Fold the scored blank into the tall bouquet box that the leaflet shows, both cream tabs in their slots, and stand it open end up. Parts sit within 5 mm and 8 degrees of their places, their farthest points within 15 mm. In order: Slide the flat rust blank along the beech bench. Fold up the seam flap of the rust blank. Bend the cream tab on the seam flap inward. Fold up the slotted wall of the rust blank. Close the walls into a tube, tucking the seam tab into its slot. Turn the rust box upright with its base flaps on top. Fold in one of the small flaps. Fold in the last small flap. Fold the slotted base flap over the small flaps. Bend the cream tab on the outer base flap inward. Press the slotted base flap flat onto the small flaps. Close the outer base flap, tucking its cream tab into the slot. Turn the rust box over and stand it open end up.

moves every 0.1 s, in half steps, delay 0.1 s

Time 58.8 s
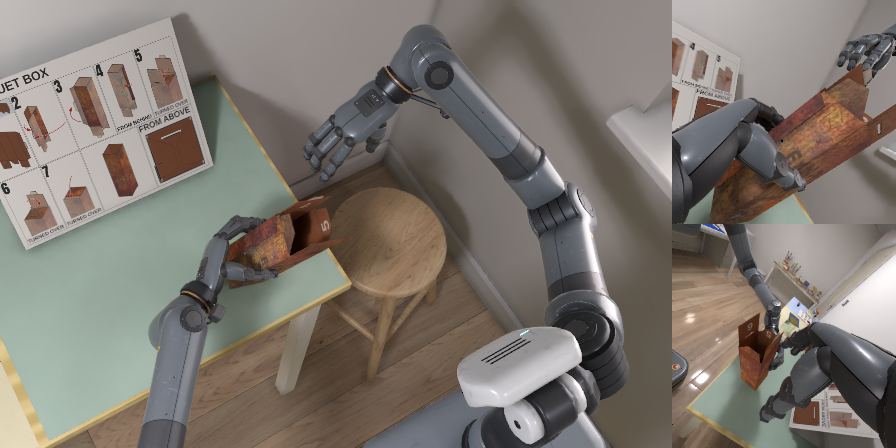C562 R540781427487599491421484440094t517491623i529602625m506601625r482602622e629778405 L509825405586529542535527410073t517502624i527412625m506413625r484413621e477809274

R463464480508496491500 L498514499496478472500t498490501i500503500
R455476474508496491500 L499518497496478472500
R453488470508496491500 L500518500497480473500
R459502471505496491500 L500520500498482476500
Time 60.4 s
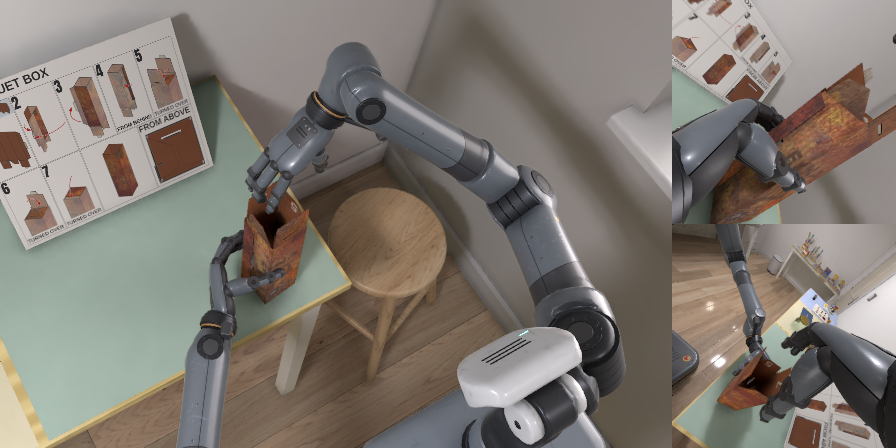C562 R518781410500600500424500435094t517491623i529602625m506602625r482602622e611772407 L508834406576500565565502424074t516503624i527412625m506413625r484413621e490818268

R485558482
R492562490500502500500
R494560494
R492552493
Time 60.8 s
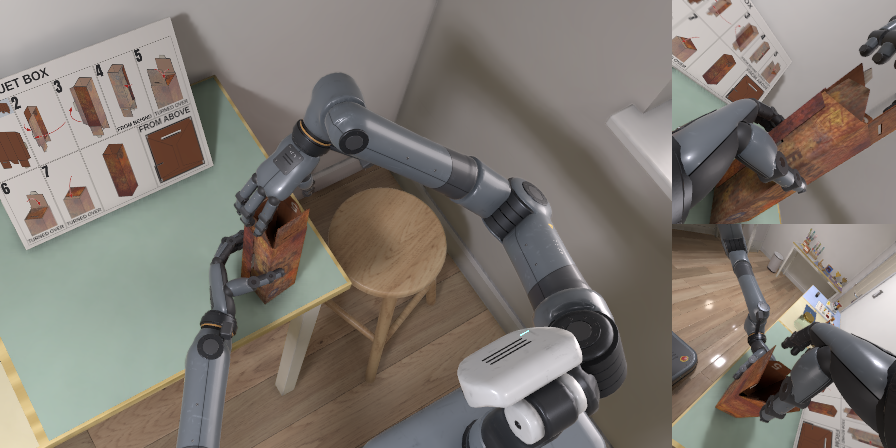C562 R515794406500600500423500436094t517491623i529602625m506602625r482602622e610778405 L508834406576500565565502424074t516503624i527412625m506413625r484413621e490818268

R489540491
R481530484
R476524479
R476524479
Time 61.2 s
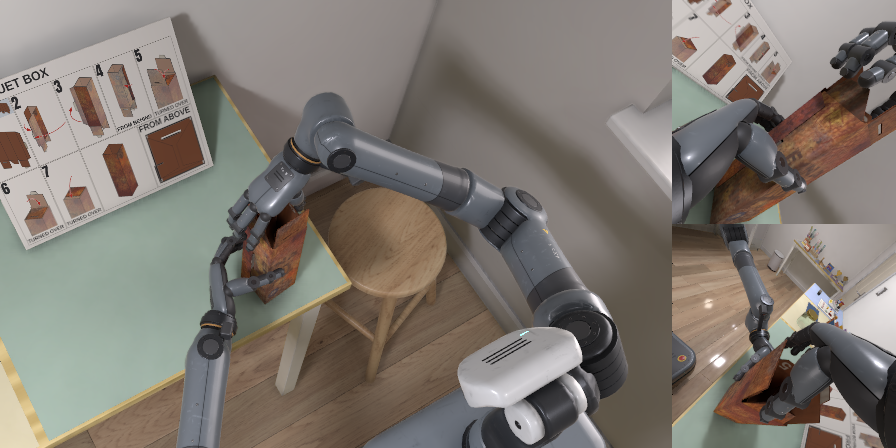C562 R511802404500600500423500436095t517490623i529602625m506602625r482602622e610783403 L508834406576500565565502424074t516503624i527412625m506413625r484413621e490818268

R480526483t500502501
R487524490
R491512495 L502502501
R487482495t500504501
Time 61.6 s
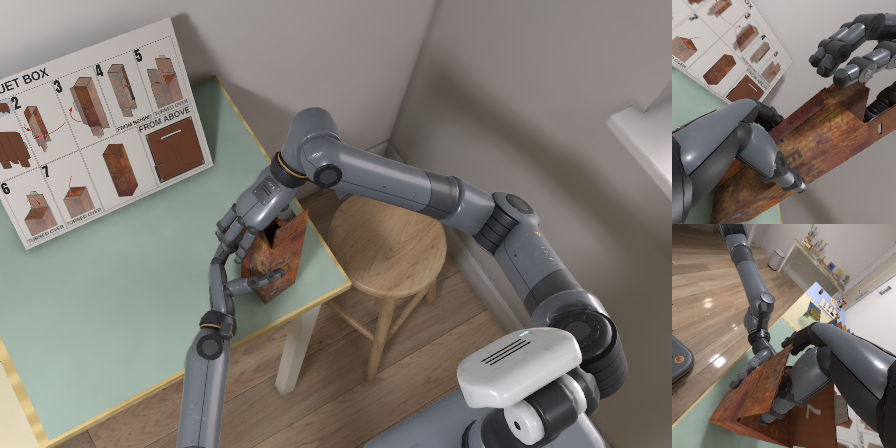C562 R508807400501600500423501436096t517489622i529602625m506602625r482602622e607785402 L508834405576500565565502424074t516503624i527412625m506413625r484413621e490818268

R477452491t500504501
R466442480t500502501
R457448470t500500501 L498502499498500499500
R454470464t500499500
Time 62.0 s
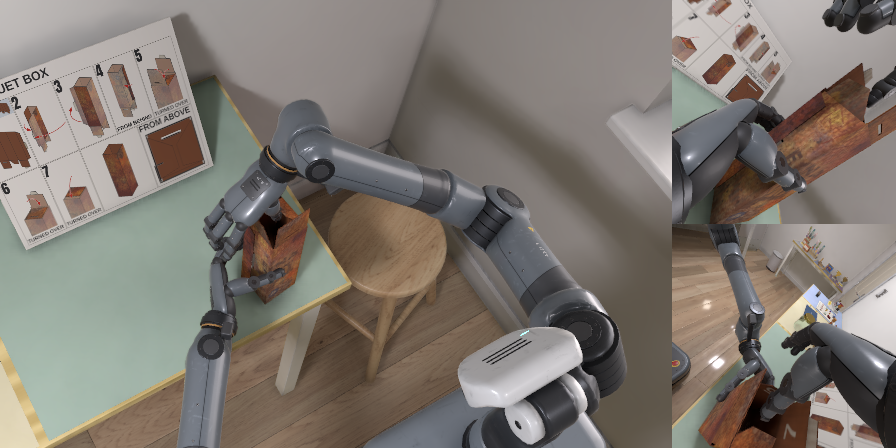C562 R502798397500600500423500436092t517493624i529602625m506602625r482602622e602781402 L508834406576500565565502424074t517503624i527412625m506413625r484413621e490818268

R457494463t500499500e465486493
R466514471
R479526485t500499500
R498526499
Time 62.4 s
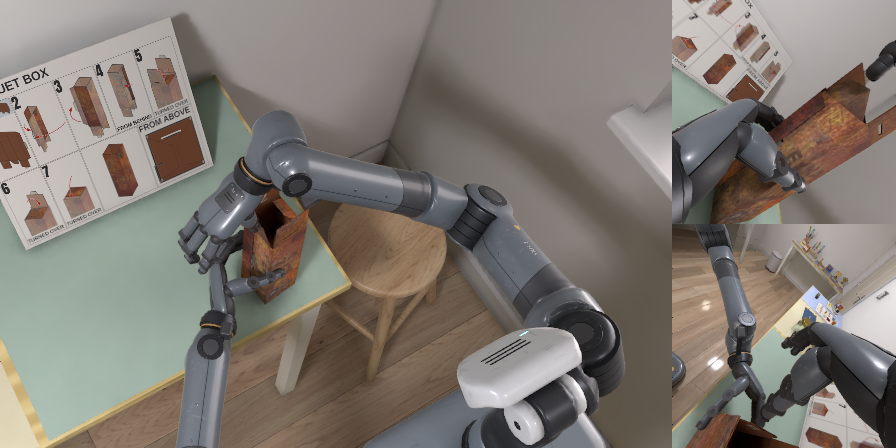C562 R493797390501600500423501436093t517492623i529602625m506602625r482602622e594778401 L508834405576500565565501424074t516503624i527412625m506413625r484413621e490818268

R513520513
R526518520
R529518522
R524520521 L500502500
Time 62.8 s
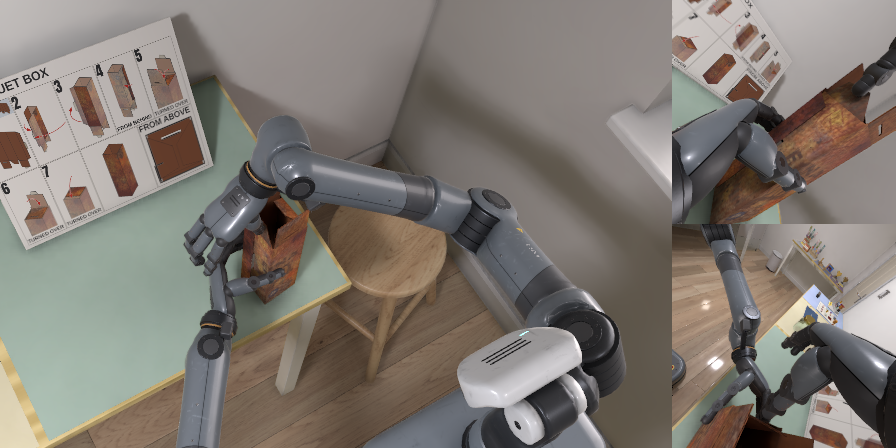C562 R497802393500600500423500436093t517492623i529602625m506602625r482602622e596780401 L508834406576500565565501424074t516503624i527412625m506413625r484413621e490818268

R518526517 Lt501489502i501503501r500504500
R510524511
R504514505
R497478498t500498499
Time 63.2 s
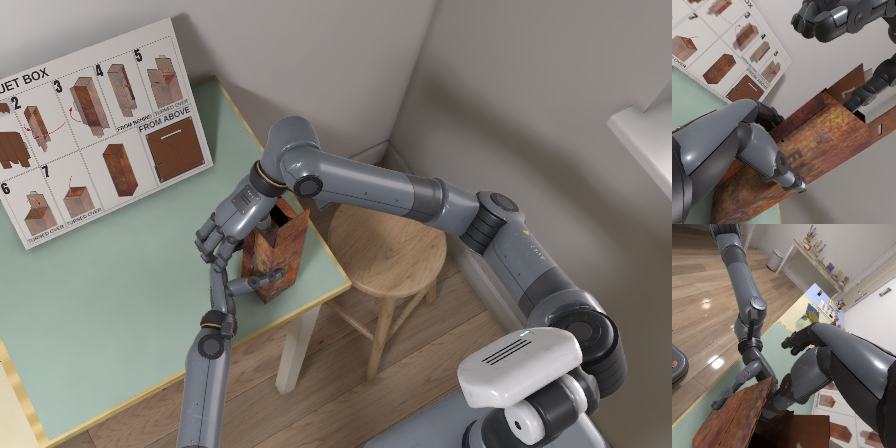C562 R500806395500600500423500436092t517493624i529602625m506602625r482602622e601783401 L508834406576500565565502424075t517503624i527412626m506413625r484413621e490818268

R492442493t500500499i500498500m500498500r500499499
R497422494499506502500t500507500i499492500m500492500r501493499
R505422496500516504500t500511501i499489500m500488500r501489500
R512436500500526504500i499490500m500488500r501488500 Lt499489502i501503500m500507500r500504500
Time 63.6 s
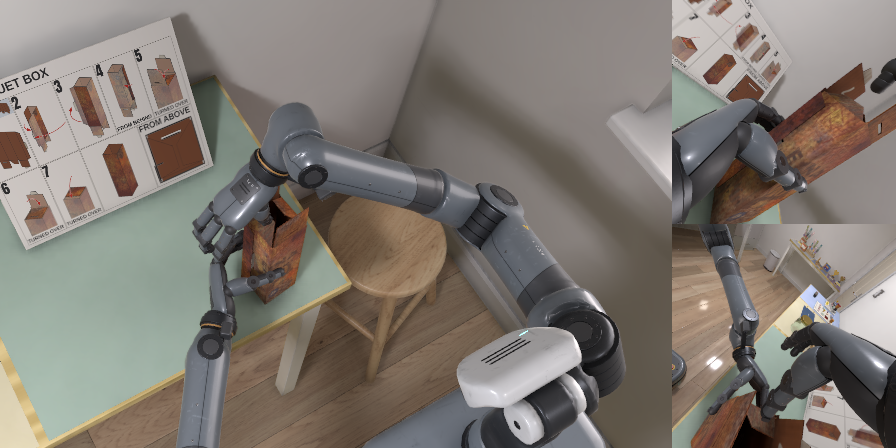C562 R499794395499600500421500439085t517495623i528596625m506596625r483597621e599779402 L508834406576500565565502424075t517503625i527412626m506413625r484413621e490818268

R514450499500532507500i499490500m500488500r501488500
R517462499500534507500i499490500m500488500r501488500
R517468499500534507500t500503498i499490500m500488500r501488500
R519476500500534507500t500508499i499490499m500488499r501488500
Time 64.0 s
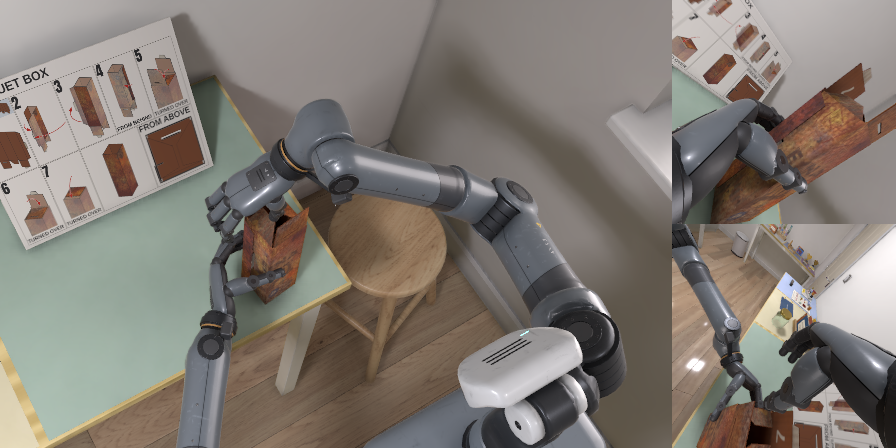C562 R502783394495600501409496460062t517503624i527582625m506581625r484582621e604778404 L508834405576500565565502424076t517504624i527411626m506412625r484413621e490818268

R522482499499536506500t500510500i499488500m500487500r501488500
R524488498499536506500t500511500i499488500m500488500r501488500
R524490498501534505500t500511500i499488500m500488500r501488500
R526496499501534505500t500511500i499487500m500494500r501489500
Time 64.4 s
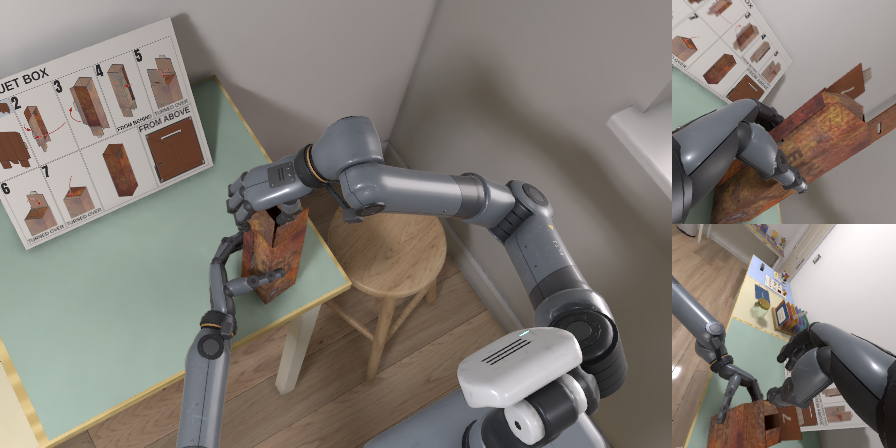C562 R507779394490599503401491486036t517515624i525568625m506565625r486567621e611780405 L508834405576500565565501424076t517504624i527411626m506412625r484413621e490818268

R527500497500534507500t500511500i499493500m500495500r500495500 Lt498488501i501504500m500507499r500504500
R527504497500534507500t500512500i499494500m500496500r500496500
R524506498501534505500t500513500
R523508500500536504500t500503499i500497499 Li501503500r500504500
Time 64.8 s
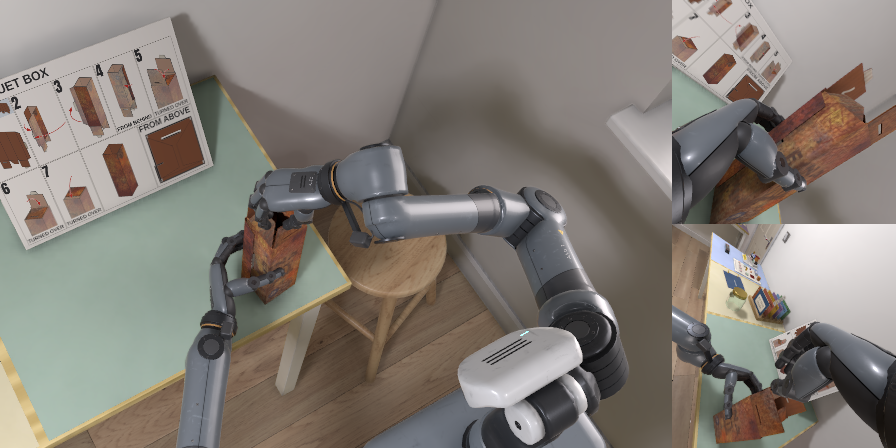C562 R513779394486599507402485512014t517528624i524558625m506558625r486558621e618783404 L508834405576500565565501424073t517502624i527412626m506413625r484413621e490818268

R522512499500536504500t501509497i500494497m500497498
R523514497501534505500t500504500i500501500m500499500e516508496
R522514499500534507500t500507499i500498500m500499500
R519514500500536507500t501511497i500495498m500497499
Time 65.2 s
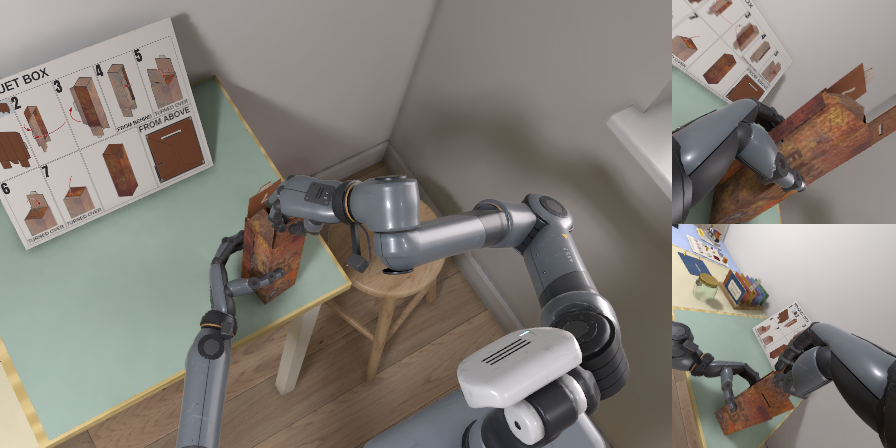C562 R518782394484598511409481538003t517536623i524555624m506556624r487557621e622785403 L508834405576500565565501424073t516502624i527412626m506413625r484413621e489818268

R515514498501536505500t500499500i500502500m500501500
R513514498501534505500
R510514499501534505500t499495502
R507514500500534507500
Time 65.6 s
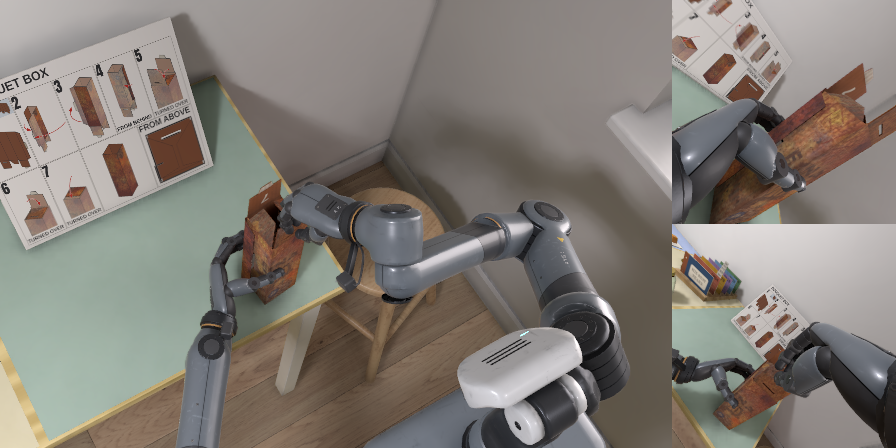C562 R522785393483597516424477561003t517537623i524557624m506556624r487557621e623788401 L508834405576500565565501424073t516502624i527412626m506413625r484413621e489818268

R504512498500532507500
R503508499501520503500
hold
hold
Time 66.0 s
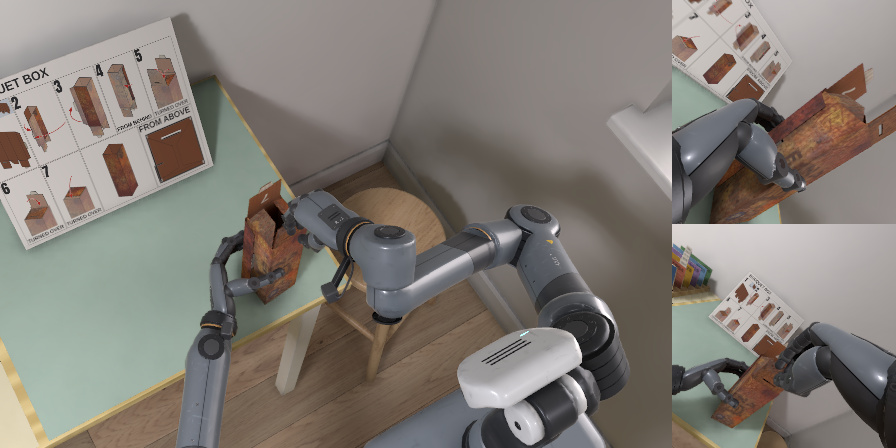C562 R522787393483596520438474574005t516536624i524557624m506557624r487557621e619790400 L508834405576500565565501424073t516502624i527412626m506413625r484413621e489818268

hold
hold
R495516509506500506500
R489530514513502510500
R482530527509500508500
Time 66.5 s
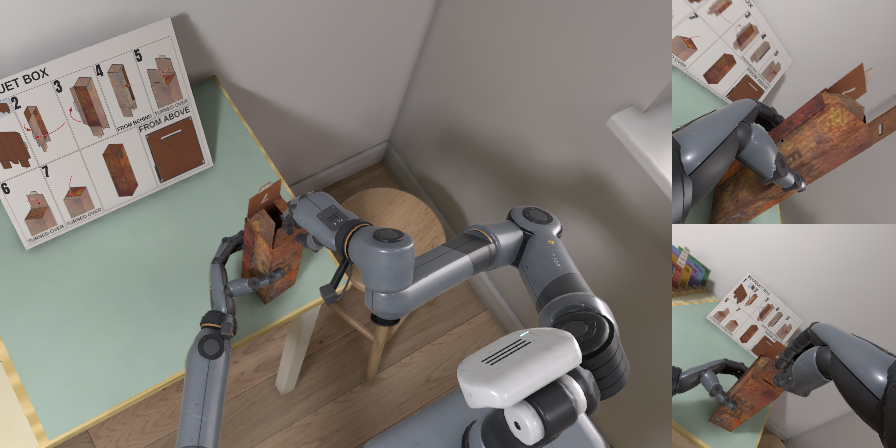C562 R522789394480595523439470573005t516536624i524557624m506557624r487557621e620791400 L508834405576500565565501424073t516502624i527412626m506413625r484413621e489818268

R472526535e508496502
R469530537
R470534536
R477538528500500500500
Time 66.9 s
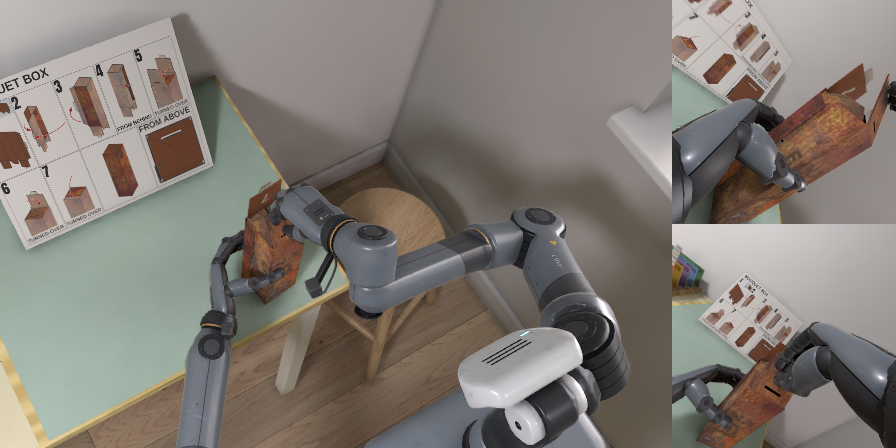C562 R516796402478594526439466572005t516536624i524557624m506557624r487557621e622791400 L508834405576500565565501424073t516502624i527412626m506413625r484413621e489818268

R486536520 Lt500489502i501502500r500504500
R490530513
R495524509
R498516503 Li501503500r500504500
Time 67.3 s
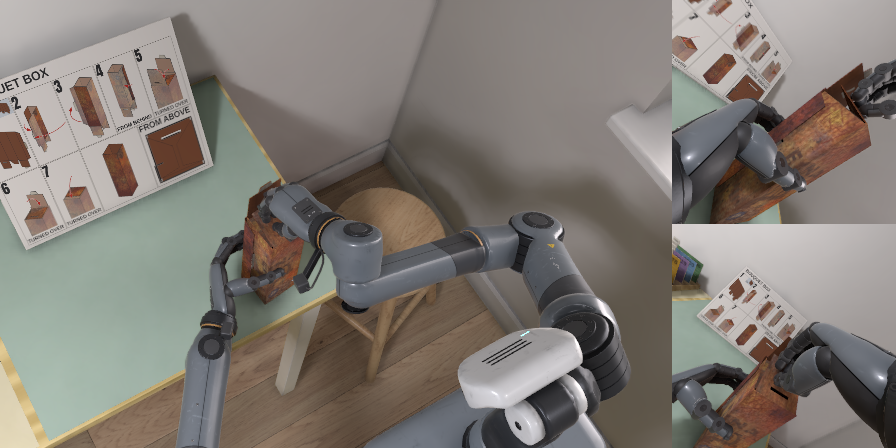C562 R513802405478594526439466572005t516536624i524557624m506557624r487557621e622793398 L508834405576500565565501424074t517502624i527412625m506413625r484413621e489818268

R499510502t501500500
R499506502
R499498502t501500500
R503470502
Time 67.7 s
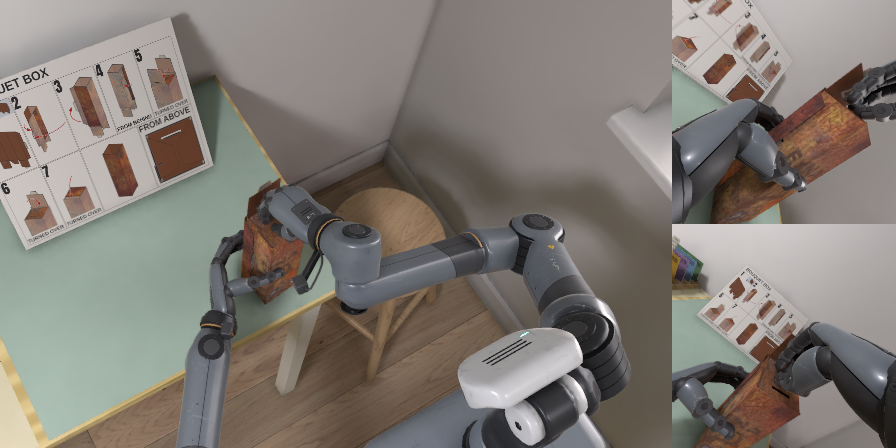C562 R513804406478594526440466572004t517537623i524557624m506557624r487557621e622794398 L508834405576500565565501424074t517502625i527411625m506412625r484413621e489818268

R505438503e486472515
R505424508497500498500
R501428510492500493500
R495444516487500487500
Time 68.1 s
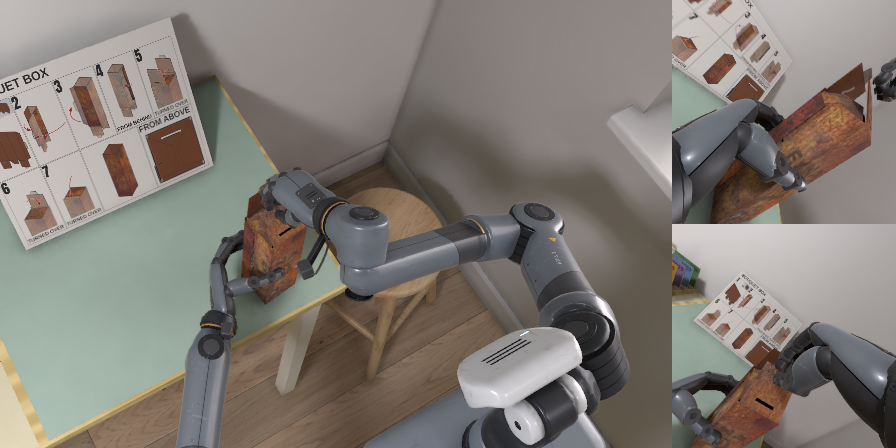C562 R513791407479595524439468573004t517537623i524557624m506557624r487557621e620789401 L508834405576500565565501424074t517502625i527411625m506413625r484413621e489818268

R490458522480500483500t499500500
R483470525477500480500
R481478528477500480500
R477488531476502481500
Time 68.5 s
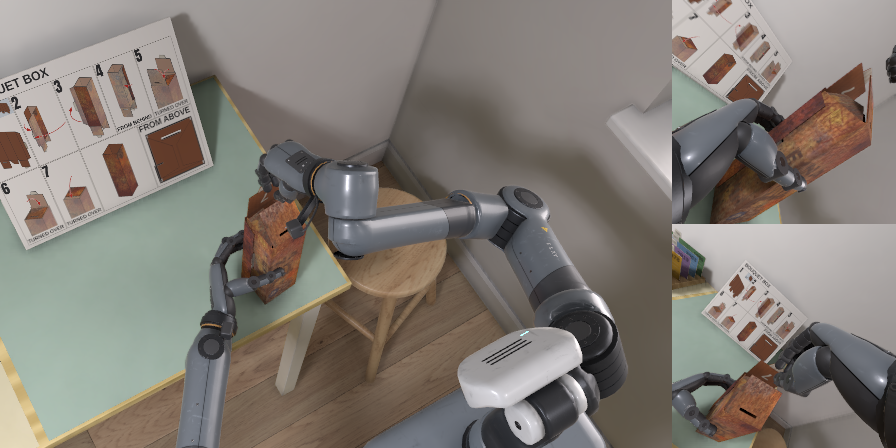C562 R511783411493599509436488576004t517537623i524557624m506557624r487557621e611782403 L508834405576500565565501424074t517502625i527411625m506413625r484413621e489818268

R473496533476502481500
R472504535478500482500
R474508531481500484500
R481506524487500490500
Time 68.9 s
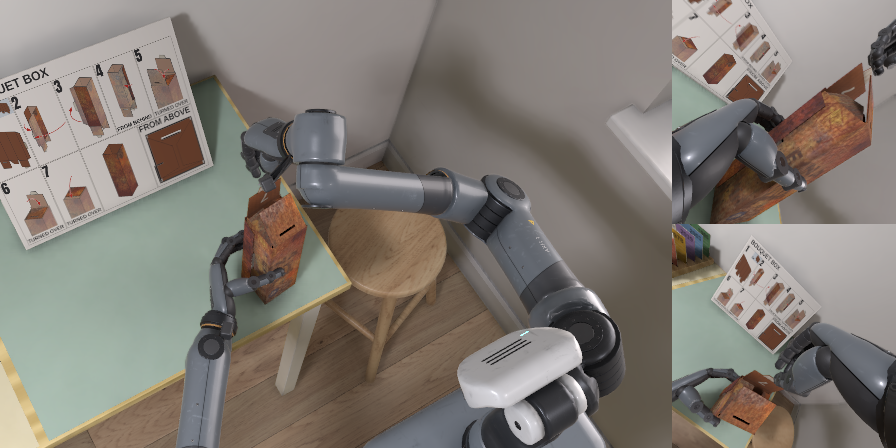C562 R506783417507599491436511576004t516537623i524557624m506557624r487557621e600775404 L508834405576500565565501424074t517502625i527411625m506413625r484413621e489818268

R489504514494500494500
hold
R499500502500500500500
R500500500
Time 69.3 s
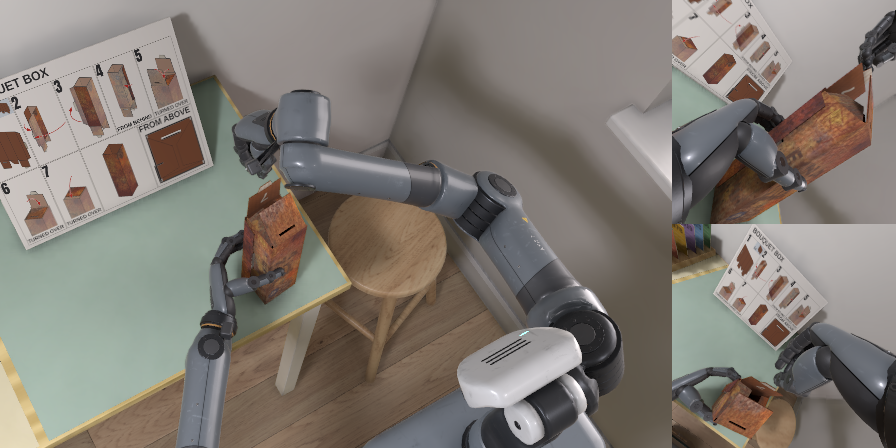C562 R504783420512598487437518575004t516537623i524557624m506557624r487557621e596772403 L508834405576500565565501424074t517502625i527411625m506413625r484413621e489818268

hold
R500504500
R501518503
R502530501
R507524492
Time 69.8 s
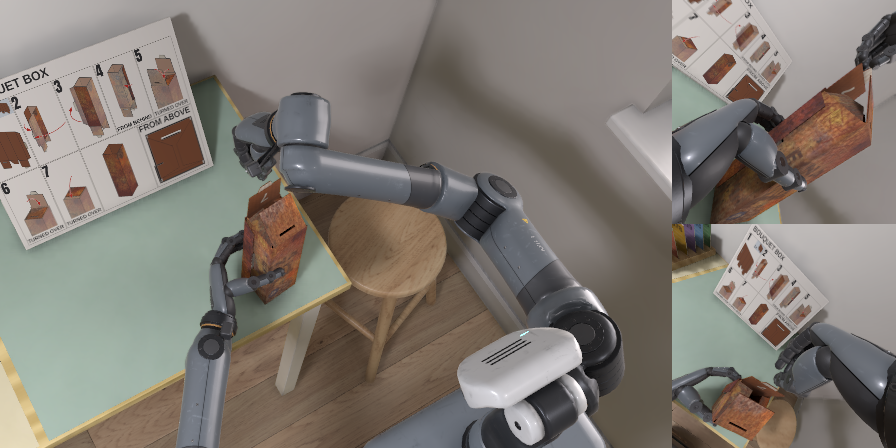C562 R504786420511598487437518576004t516537623i524557624m506557624r487557621e596773403 L508834405576500565565501424074t517502625i527411625m506413625r484413621e489818268

R515514483
R521508476e521510503
R525508473498498499500
R525510473
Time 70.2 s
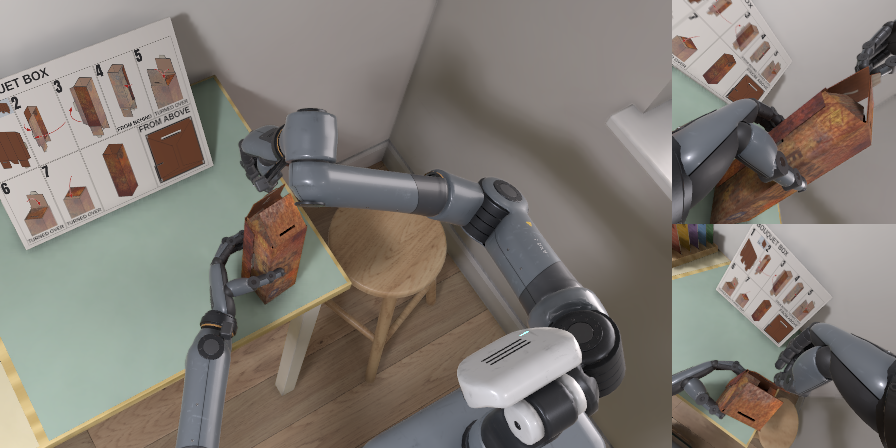C562 R508789416511599487437517575004t516537623i524557624m506557624r487557621e600777403 L508834405576500565565501424074t517502625i527412625m506413625r484413621e489818268

R522512474
R518510478t500499500
R512512484502500501500 Lt498489501i501503500r500503500
R508510491511500509500t500497501 Li501503500
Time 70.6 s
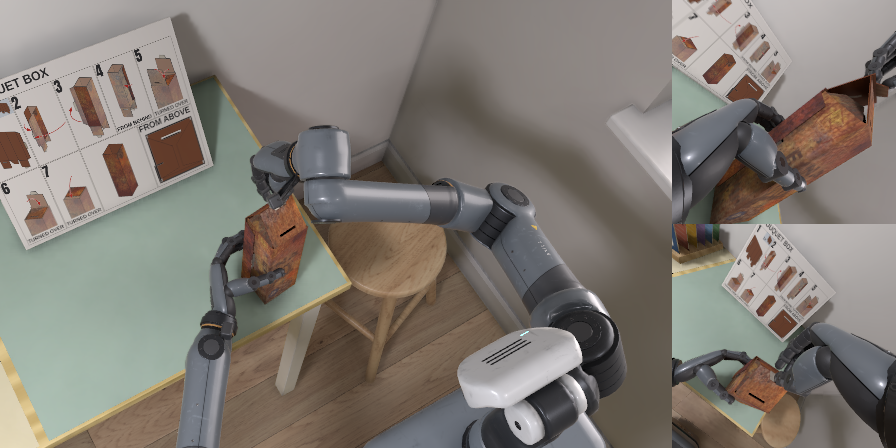C562 R512791410511598487436517575003t517538623i524557624m506557624r487557621e604780403 L508834405576500565565502424074t517502625i527412625m506413625r484413621e490818268

R506506494522500518500 Li501503500
R505506496526500522500 Li501502500
R502506497523500520500 Li501502500
R497504505517500515500 Lt499489501i501503500
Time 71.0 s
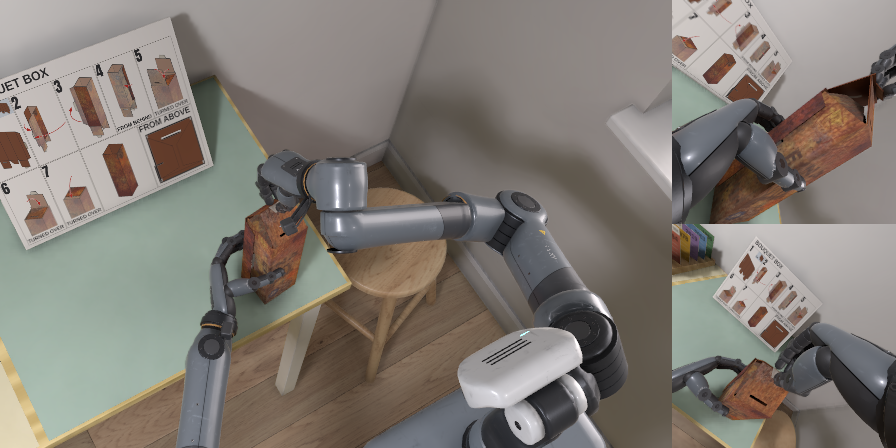C562 R513792410498600502435497576004t517537623i524557624m506557624r487557621e611784403 L508834405576500565565501424073t516502624i527412625m506413625r484413621e489818268

R490500513513500510500 Li501503500r500504500
R484500519503500502500 Li501503500r500504500
R482502519495500497500t501499500 Li501503501r500504500
R484506519493500496500
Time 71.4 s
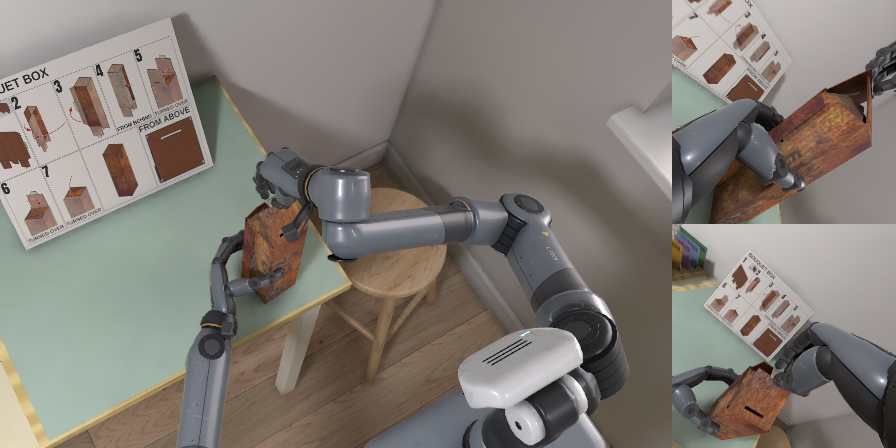C562 R511792412493599508436489576005t517536624i524557624m506557624r487557621e613785402 L508834406576500565565501424073t516501624i527412625m506413625r484413621e489818268

R489508514494500494500t501500500i500498500m500498500r500497500
R493504508t500501500i500496500m500496500r500494500
R495502504498500499500m500495500
Ri500496500m500496500
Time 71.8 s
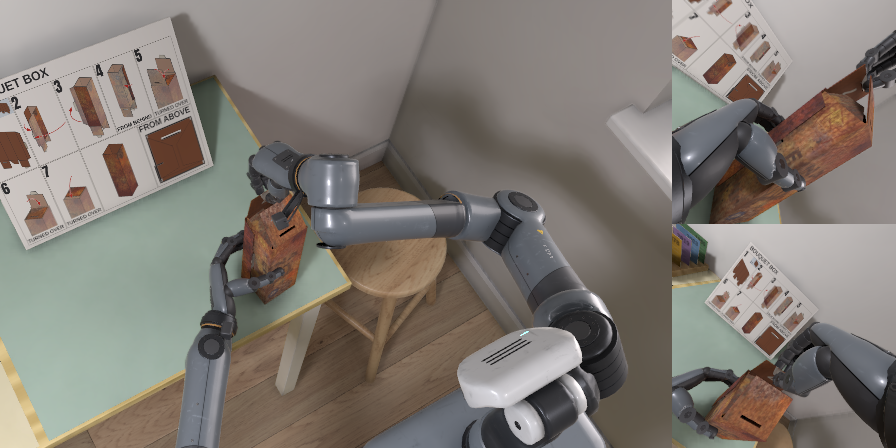C562 R509793415496600505435494576003t517535624i524555624m506555624r487554621e610784402 L508834406576500565565501424073t516502624i527412626m506413625r484413621e489818268

R499500502498500499500t500504499i500500499m500501500
Rt500508498i500499499m500501499r500498499
Rt501512496i500497498m500499498
Rm500498499 Lt500490502i501503500r500503500
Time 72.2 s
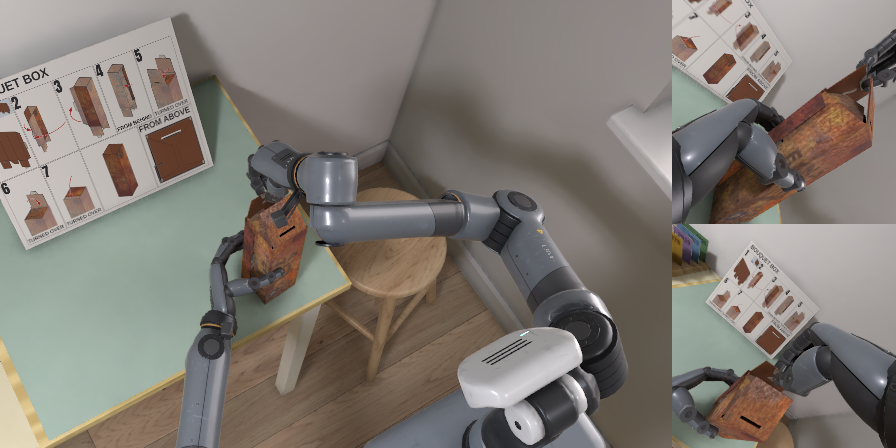C562 R508793415497600504435495576000t517537623i524553624m506554624r487552621e609784402 L508834406576500565565501424073t516502624i527412626m506413625r484413621e489818268

R499500502498500499500i500496499r500497499
hold
hold
hold
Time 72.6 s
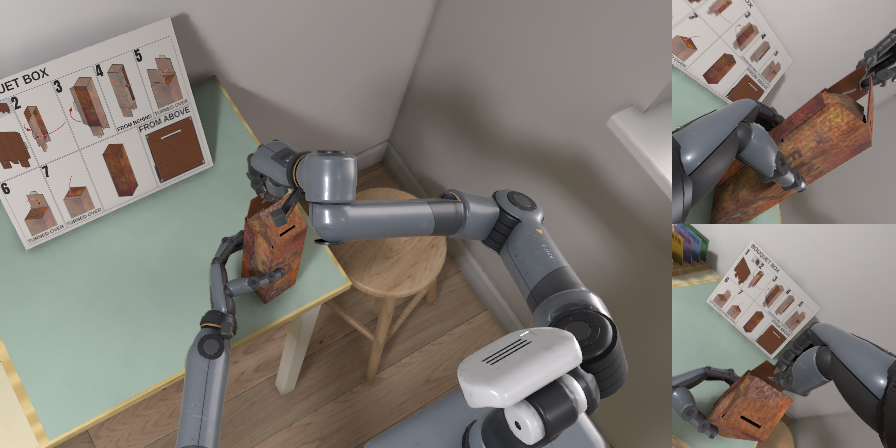C562 R508793415497600503435496576000t517538623i524553624m506553624r487552621e609784403 L508834406576500565565501424074t517502625i527412626m506413625r484413621e489818268

R499500502498502499500
hold
R499500502498500499500t501507498i500497499
R500498500t500502500i500499500m500499500r500499500
R500492500t500499500i500501500m500501500r500501500
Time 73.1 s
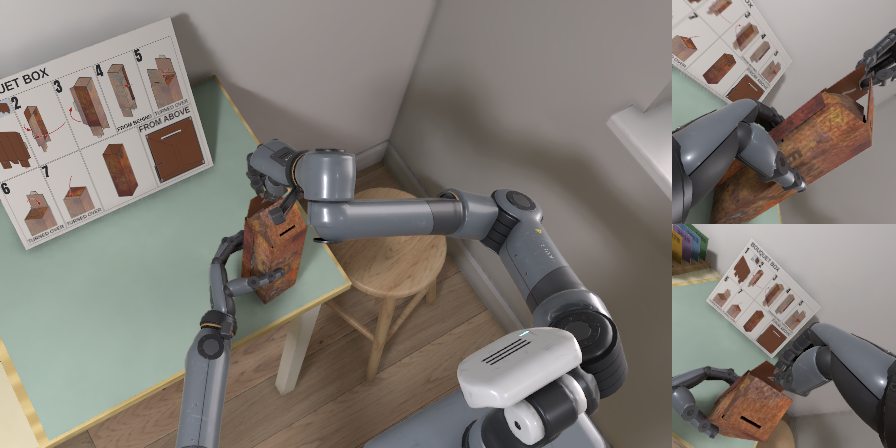C562 R508793415498600502435497576000t517538623i524553624m506553624r487552621e609783403 L508834405576500565565501424074t517502625i527412626m506413625r484413621e489818268

R500482500t500499500i500502500m500502500r500502500
R500472500t500499500i500502500m500503500r500502500
R501470498t500498500i500503500m500503500r500503500
R501474498t500497500i500505500m500505500r499507500
